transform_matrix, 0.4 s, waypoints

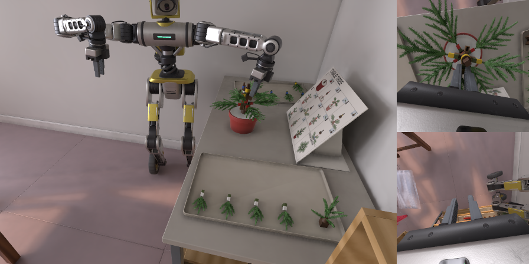R 396 -252 1014, -2 -16 -99, -99 12 0, 25. L 455 436 967, -11 -18 -98, -86 51 0, 8. Base. Camera 1374 242 1376, -83 -4 -56, -5 100 1
right matrix: -0.114 -0.993 -0.019 0.396 -0.980 0.115 -0.161 -0.252 0.163 0.000 -0.987 1.014; gripper: 0.025
left matrix: -0.498 -0.860 -0.112 0.455 -0.840 0.510 -0.183 0.436 0.215 0.003 -0.977 0.967; gripper: 0.008
base: 0.000 0.000 0.000

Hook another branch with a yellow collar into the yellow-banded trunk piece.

right matrix: -0.113 -0.993 -0.020 0.396 -0.980 0.115 -0.159 -0.252 0.161 0.001 -0.987 1.014
left matrix: -0.497 -0.860 -0.112 0.455 -0.841 0.510 -0.183 0.436 0.215 0.003 -0.977 0.967; gripper: 0.025
